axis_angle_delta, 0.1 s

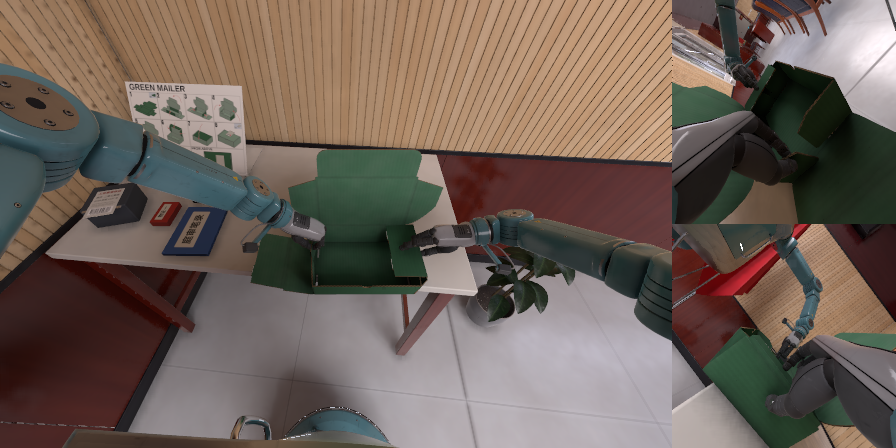R 511 -177 849, 11 62 -78, -15 79 60, 26, tips 16 25 124, 15 87 125, 6 44 74. L 523 85 839, 23 0 -97, -2 100 0, 0, tips 17 -41 123, 18 -53 124, 7 -45 62. Base. Head 3 49. Camera 146 4 1358, 66 3 -75, 5 -100 0

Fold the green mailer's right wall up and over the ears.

right position: 0.0 0.3 -0.2; rotation: -0.97 -0.05 -0.24 2.1; gripper: 2.5; thumb: 0.0 -0.1 0.0; index: 0.0 -0.1 0.0; middle: 0.0 0.0 0.1
left position: 0.2 0.1 -0.3; rotation: 0.85 -0.19 0.49 0.2; thumb: 0.4 -1.6 -0.6; index: 0.2 1.8 -0.9; middle: 0.0 0.0 0.0
base: 0.0 0.0 0.0
head: 0.0 -0.1
